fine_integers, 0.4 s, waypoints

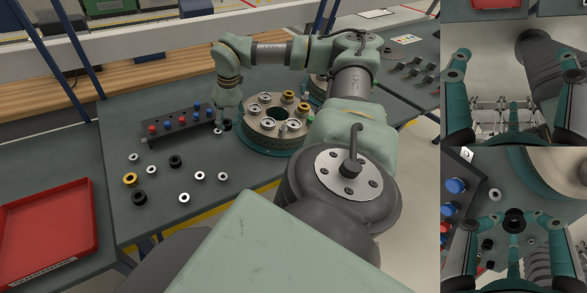R 377 -504 99, 1 0 -100, -93 36 -1, 36, tips 0 -25 147, 23 14 147, -22 13 146. L 355 126 365, 0 0 -100, 0 -100 0, 142, tips 0 82 147, 71 -41 147, -71 -41 147. Base. Head -53 49. Camera 72 -65 583, 39 -53 -75, -80 -60 0
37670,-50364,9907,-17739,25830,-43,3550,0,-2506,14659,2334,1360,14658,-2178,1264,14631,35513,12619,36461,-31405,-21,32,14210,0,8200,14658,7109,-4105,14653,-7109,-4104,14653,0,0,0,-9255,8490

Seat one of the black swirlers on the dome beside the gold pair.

36889,-60966,13907,-17980,25674,-67,2111,0,-805,13955,249,-10,13565,-200,87,13638,35580,12696,36433,-31415,-25,23,14210,0,8202,14656,7110,-4105,14653,-7109,-4104,14653,1,29,5,-9246,8491
